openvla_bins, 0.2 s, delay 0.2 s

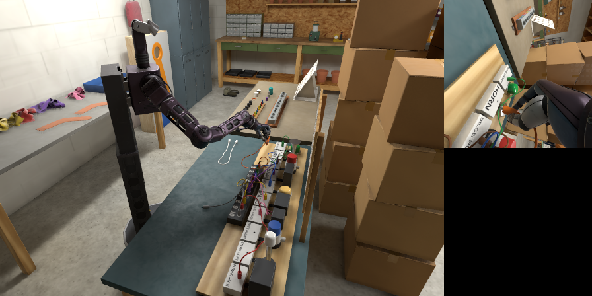R 244 -42 1456, 52 85 6, 60 -41 69, 3, tips 15 28 105, 13 48 106, 6 38 52, -8 36 47, -18 35 42. Base. Camera 838, -2 -87 -50

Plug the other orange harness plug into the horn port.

146 142 141 119 137 120 0 128 128 128 128 128 128 128 128 128 128 128 128 128 128 128 128 128 128
